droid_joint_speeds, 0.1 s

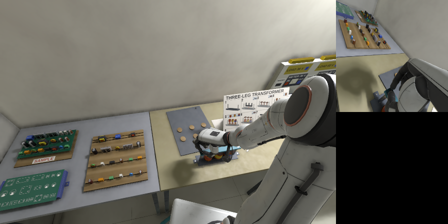R joints 10 19 135 61 46 -144, 461 80 100, -4 7 -100, 51 86 4, 0, tips 24 50 155, 26 79 157, 10 62 96, -15 59 85, -31 58 77. Torso joints 593. Base. Camera 19 174 859, 67 15 -73, 22 -98 0

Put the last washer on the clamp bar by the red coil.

[0.00, 0.01, 0.00, 0.01, 0.00, -0.02, 1.00, 0.000, 0.000, 0.000, 0.000, 0.000, 0.000, 0.000, 0.000, 0.000, 0.000, 0.000, 0.000, 0.000, 0.000, 0.000, 0.000, 0.000, 0.000, 0.00]
